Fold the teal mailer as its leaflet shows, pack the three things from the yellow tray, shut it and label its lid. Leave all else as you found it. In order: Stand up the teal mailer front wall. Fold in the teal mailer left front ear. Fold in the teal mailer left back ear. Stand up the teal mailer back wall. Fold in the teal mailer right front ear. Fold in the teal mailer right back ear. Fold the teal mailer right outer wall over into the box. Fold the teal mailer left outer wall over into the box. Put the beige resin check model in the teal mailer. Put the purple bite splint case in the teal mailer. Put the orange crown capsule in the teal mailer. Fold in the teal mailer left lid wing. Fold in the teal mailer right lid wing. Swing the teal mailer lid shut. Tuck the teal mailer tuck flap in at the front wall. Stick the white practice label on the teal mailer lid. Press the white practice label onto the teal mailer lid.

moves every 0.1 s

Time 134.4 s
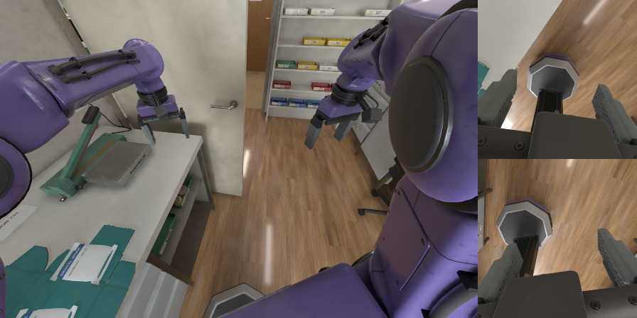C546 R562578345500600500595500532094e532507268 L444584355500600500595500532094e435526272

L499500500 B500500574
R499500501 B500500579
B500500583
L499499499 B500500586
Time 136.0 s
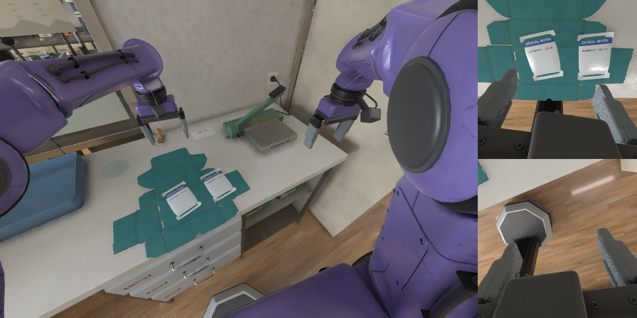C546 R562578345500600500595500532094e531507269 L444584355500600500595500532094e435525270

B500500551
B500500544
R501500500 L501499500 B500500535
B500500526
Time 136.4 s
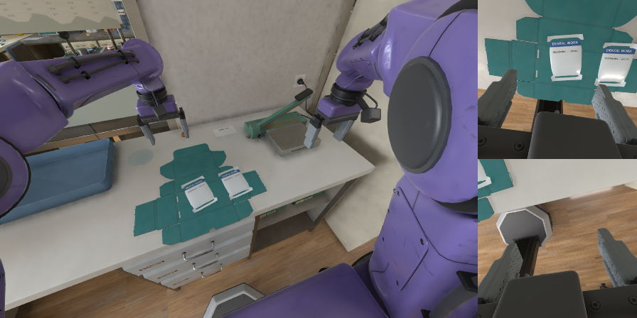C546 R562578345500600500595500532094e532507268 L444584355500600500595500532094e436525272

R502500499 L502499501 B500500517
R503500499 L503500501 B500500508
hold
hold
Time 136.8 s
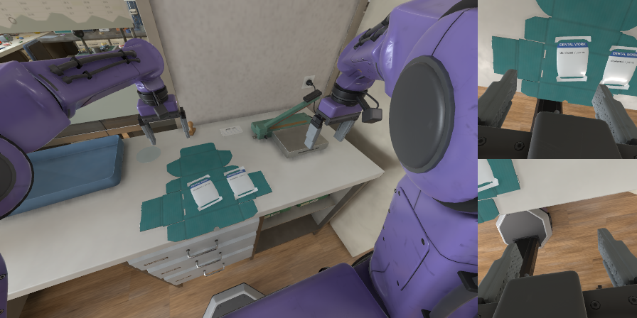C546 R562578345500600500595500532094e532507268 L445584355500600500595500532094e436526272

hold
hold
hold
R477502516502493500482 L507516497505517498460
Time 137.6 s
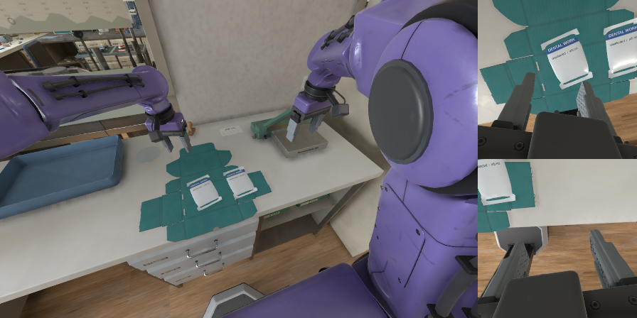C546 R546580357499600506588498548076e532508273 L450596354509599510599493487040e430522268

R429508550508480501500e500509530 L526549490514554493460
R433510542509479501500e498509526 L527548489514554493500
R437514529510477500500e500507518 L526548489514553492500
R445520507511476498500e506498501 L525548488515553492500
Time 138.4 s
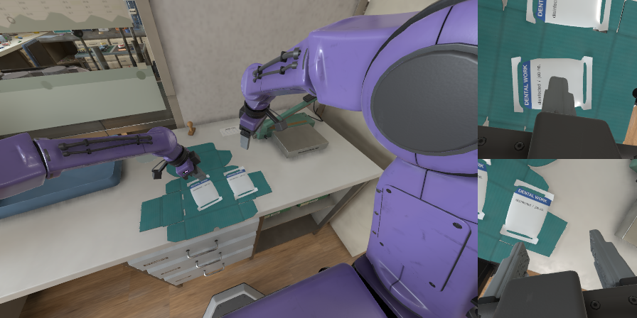C546 R509594363496596527550479584076e536507275 L466625347538591513533500406000e409539273

R482525458509481495500e548489500 L501500499501501500500
R485519469507485497500e544495509
R486517474506487497500e531498508
R484520469507485497500e521500506
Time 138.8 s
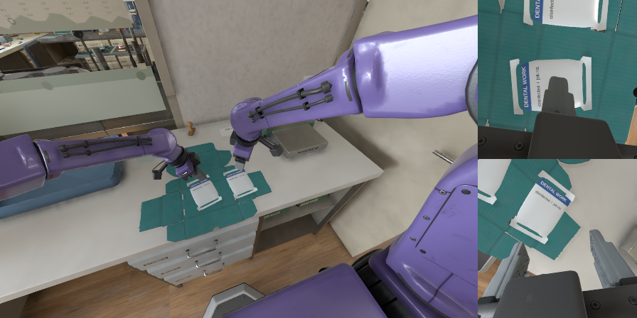C546 R503602350495594535531468590076e549504275 L465625347539591513532500405000e407539273

R478526457509480495500e510499502
R474534445512475494500e495499497
R471539437513472492500e479500491
R470540435514471492500e464502485
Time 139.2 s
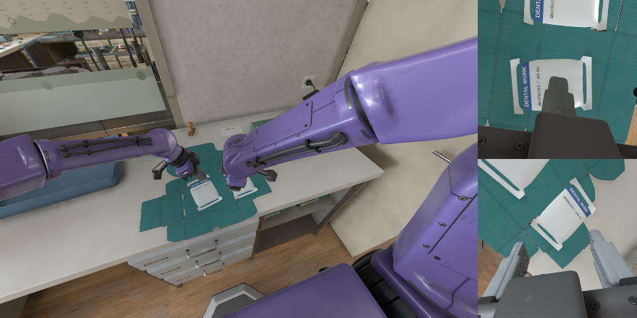C546 R495612334491589545506456589076e549504275 L465625347539591513532500405000e408539273

R469540435513470492500e455505483
R472536443512474493500e458507489
R481524461507482496500e472507496
Re487504501
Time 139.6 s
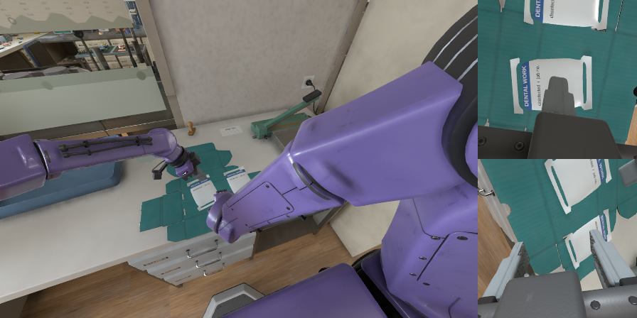C546 R486624315484583553475445580076e535506270 L466625347539591513532500405000e408539273

hold
R501501501
hold
hold
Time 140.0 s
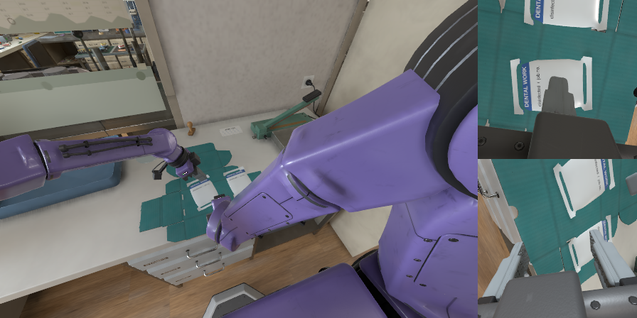C546 R485625313482583553474444579076e534506270 L465625347538591513532500405000e408539273

hold
hold
R500506498e497504508 L505518501
R500513495e493507517 L509536503
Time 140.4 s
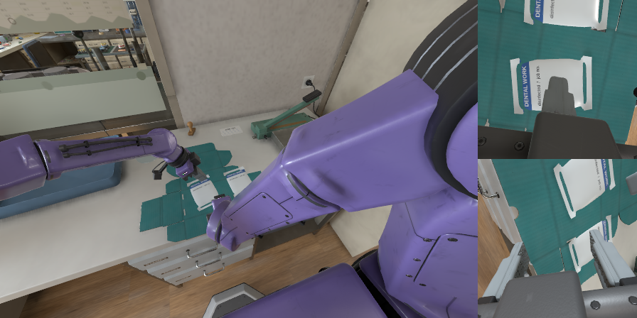C546 R485625314482583553474444579076e534506271 L466626347539591513532500405000e408540274

R499520492e489511525 L511553502499500500500
R499522492e488513528 L508555503
R499522492e488515529 L504545501
R499521492e489517531 L502530500
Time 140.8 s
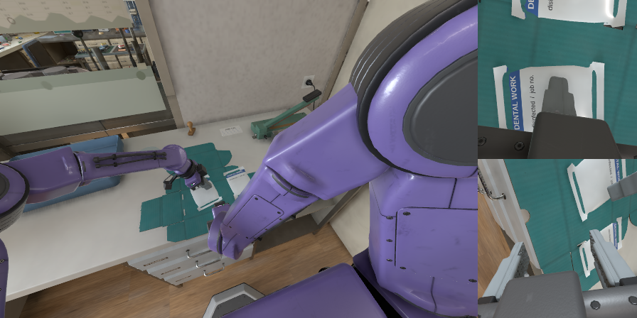C546 R485632311482583553474444579076e531510279 L469643348539591512532499405000e411549279

R500521494501500500500e489519532 L500516499
R500522495e489521533 L501509499
R500523498e490523533 L501507496
R500523500e492524532 L503507492
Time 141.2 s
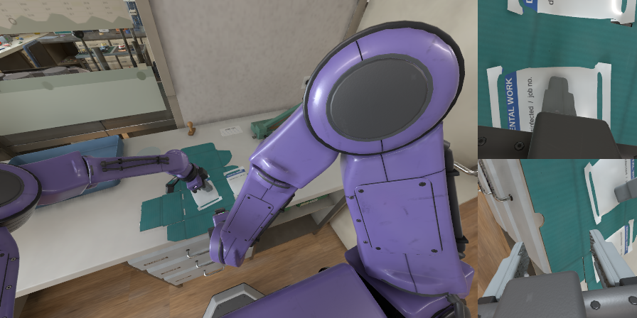C546 R485639309482583554474444578076e527517291 L469646349539591514532501405000e411550281

R500523501e490523525 L505507483
R500522500 L508507476
R501515500 L507507477
L505507484
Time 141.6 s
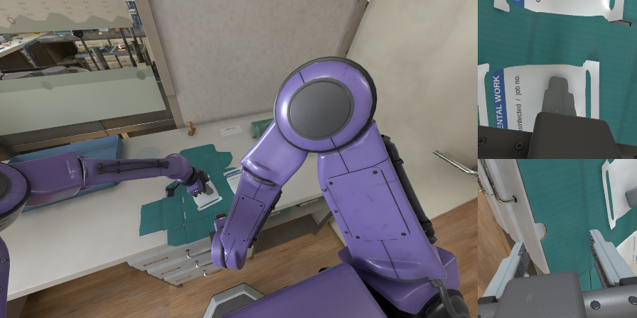C546 R485646309482583554474444578076e523524297 L470646343538591514532501405000e411547279

R500502500
hold
hold
hold
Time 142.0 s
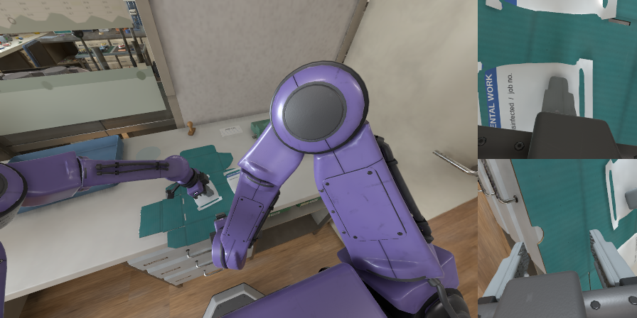C546 R485647309482583554474444578076e522524297 L471646342538591514532501405000e411546279

R498499507499500500500
R497498513
R496497515
R497496512499499500500
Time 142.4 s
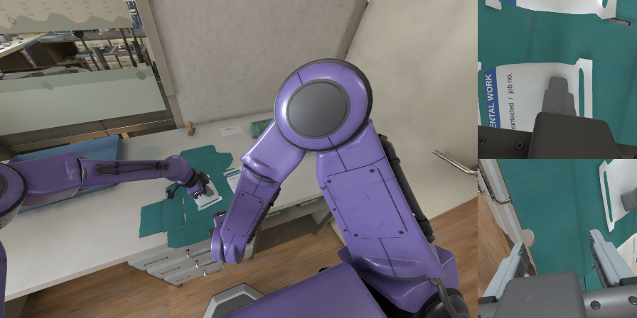C546 R484646312482583553474444579076e524524299 L471646342538591514532501405000e411546279

R497490508499498501500
R498483506498497503494
R498479508493497504500
R497478511487496505483
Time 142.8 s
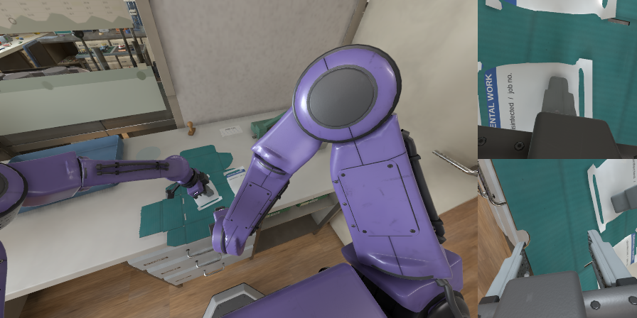C546 R484643314480584551473446579072e531521299 L471646343539591514532501405000e411547279

R496481514480495504500
R495483516476494505480e554495512
R494486516473494506500e562512527
R493489516471495508480e572536544
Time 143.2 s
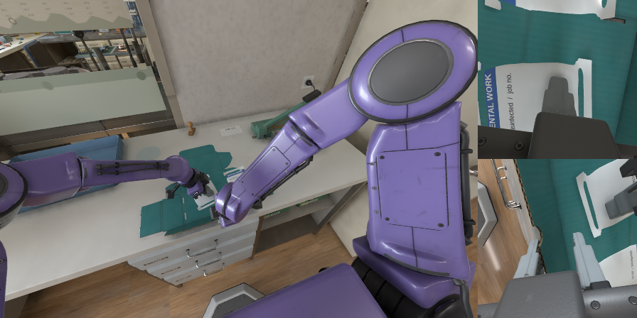C546 R483636318473593525469467589038e548519304 L471646343539591514532501405000e411547279

R494492515471497508500
R496496513473498507481
R498498508479499505500
R499499504486499503500
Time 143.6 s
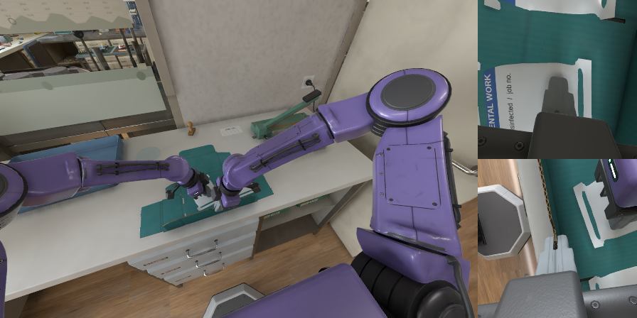C546 R481635321466594495467493594003e569536317 L471646342539591514532501405000e411547279

R500500501492501502500
hold
R501502500
R501505500
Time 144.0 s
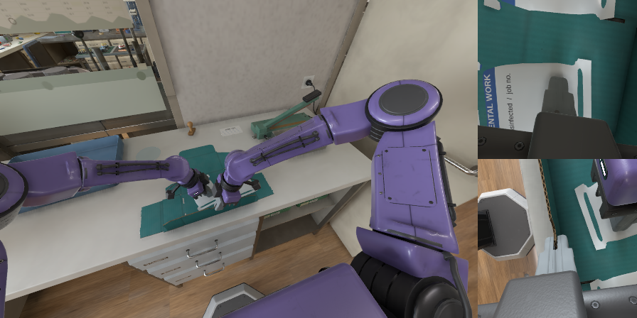C546 R481635322465593490467497594003e571539319 L471646342539591514532501405000e411547279

R501506500
hold
hold
L501499498
L500489498
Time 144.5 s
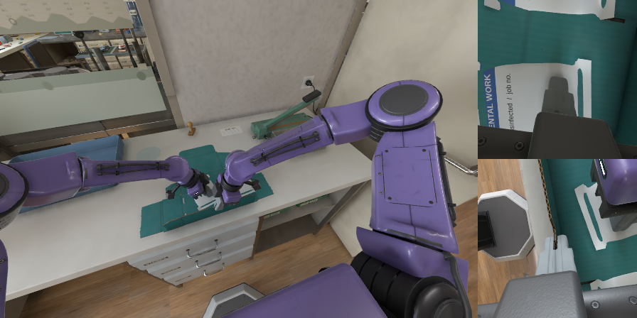C546 R481635322464593490467497594003e571539319 L471646342539591514532501405000e411547280

L497474497
L492458495
L483451482
L475453465499499501500
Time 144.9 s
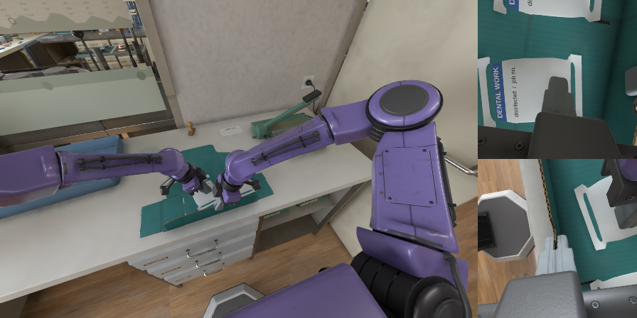C546 R481634322464593490467497594003e571539319 L469635340538591513532500405000e408540274

L469461451498498503500
L467470442497498506500e478463447
L465481437496499510500
L464490435495500513500
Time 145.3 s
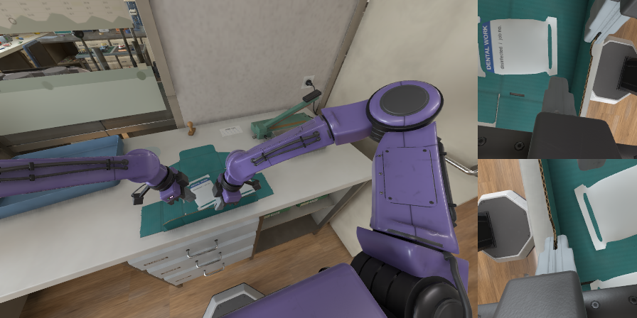C546 R481634322464593490467497594003e572539319 L460624325535593513534500406000e401527257

L466502438494500513500
L469514446494500513500
L475531463495500510500
L479542481496500508500
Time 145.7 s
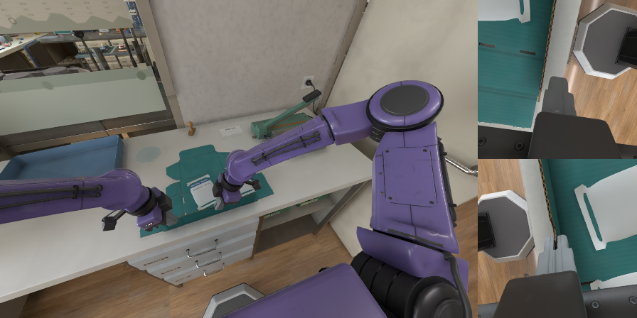C546 R481634322464593490467497594003e572539319 L448626304520598508534500406000e402519246

L480538506
L479524527
L485509542
L495503545
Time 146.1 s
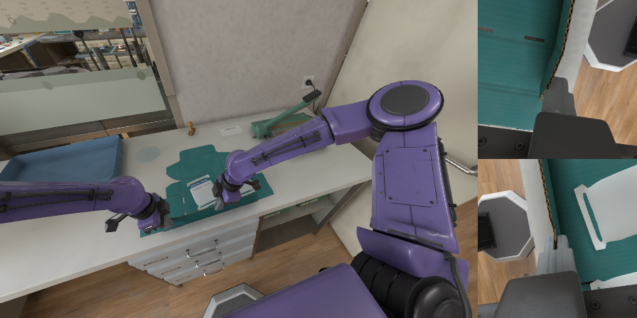C546 R481634322464593490467498594003e572539319 L442636307516599505534499406000e402523254

L512500543
L525500537
L537500525501500500500
L543501510
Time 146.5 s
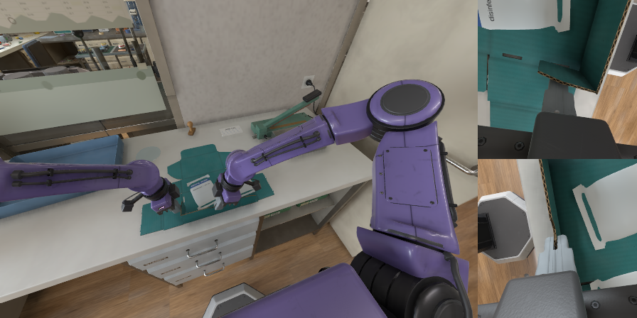C546 R481634322464593491469497595003e572539319 L445636320516599505534499406000e407527263

L541501495
L534500486
L521500487
L508499494
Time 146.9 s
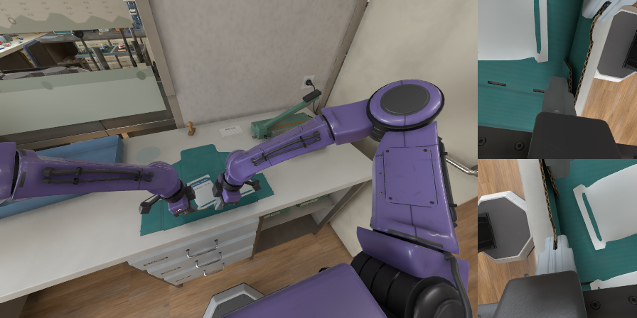C546 R481634322464593490468497595003e572539319 L458636319516599506534500406000e415525265

L494488511501500497500e482505496
L480477527502500493500e465512491
L464473537504500488500
L450480538505500483500
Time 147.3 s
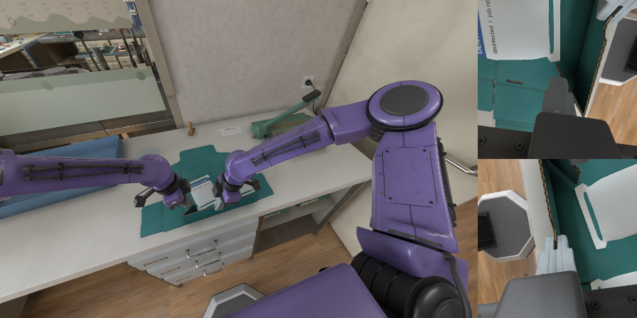C546 R481635322464593490467498594003e571539319 L455632323519598508534501406000e406527263

L442489535506500479500
R499505500 L437496532507500478500
R500503502499500499500 L436505529508500479500
R501500503499499500500 L438515525507500483500
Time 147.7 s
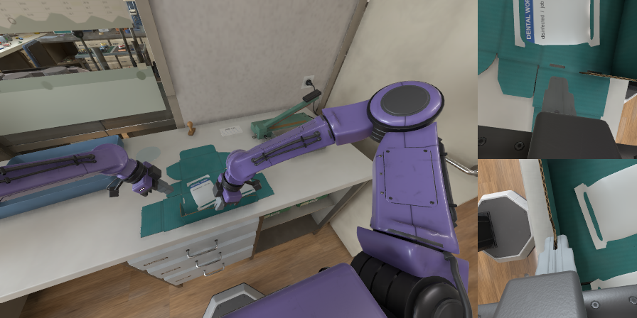C546 R481634322464593489467498594003e572539319 L434628335544588515534499406000e386543256

R502498504498499503500 L442529522505500488500
R504495504498499506500 L449539518503500493500
R505493503497499508500 L468541512
R506493502497500509500 L488534507
